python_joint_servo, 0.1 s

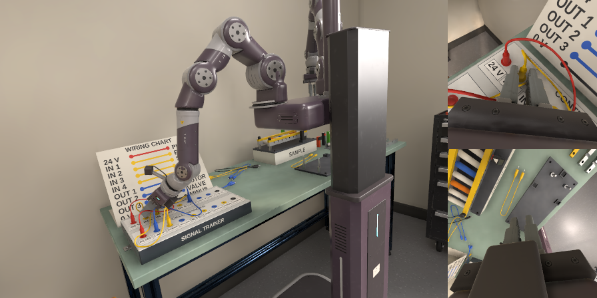R joints 42 13 6 123 0 38 3, 299 -398 1180, 1 0 -100, -70 -71 0, 13. L joints 78 45 77 49 -43 -44 -172, 254 602 893, 59 50 -63, 65 -76 -1, 18. Torso joints 875. Base. Camera -532 777 1240, 82 -54 -22, -57 -82 -12
right.servo_j([0.724, 0.229, 0.097, 2.138, 0.008, 0.670, 0.049])
right.gripper.move(0.013)
left.servo_j([1.368, 0.792, 1.340, 0.851, -0.756, -0.771, -3.009])
left.gripper.move(0.018)
torso.move(0.875)
base.move(0.000, 0.000, 0.000)

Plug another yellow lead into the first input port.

left.servo_j([1.368, 0.785, 1.347, 0.849, -0.756, -0.769, -3.010])
